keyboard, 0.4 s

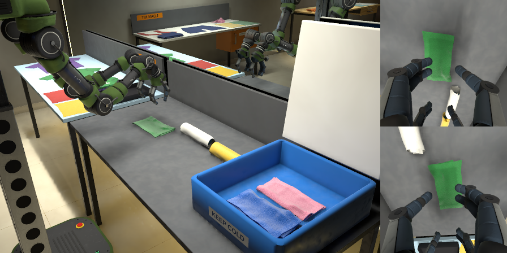R -189 657 1761, 0 100 0, -81 0 -58, 44, tips 0 -31 145, 12 30 147, -12 30 147. L -268 657 1870, 0 100 0, 81 0 58, 44, tips 0 31 145, 12 -30 146, -12 -30 146. Base. Camera 1644, -2 42 91, 100 4 0

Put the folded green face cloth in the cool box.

R> d7 f23 w8 k1 j2 x5 thumb 0 2 0 index 0 -2 0 middle 0 -2 0 L> d6 f24 w6 k2 j2 x9 thumb 0 -8 -1 index 0 6 -1 middle 0 6 -1
